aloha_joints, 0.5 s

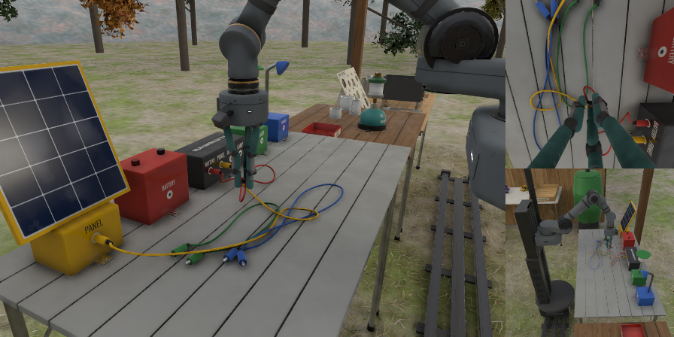R joints 22 -33 44 105 -10 36 52, 571 13 870, 0 -1 -100, 76 65 -1, 16. Torso joints 789. Base. Camera 217 681 1195, 42 -83 -36, -89 -45 0
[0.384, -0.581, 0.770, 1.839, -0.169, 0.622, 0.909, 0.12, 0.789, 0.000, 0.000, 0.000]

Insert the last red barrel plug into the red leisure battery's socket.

[0.212, -0.527, 0.928, 1.504, -0.213, 0.822, 0.647, 0.00, 0.789, 0.000, 0.000, 0.000]
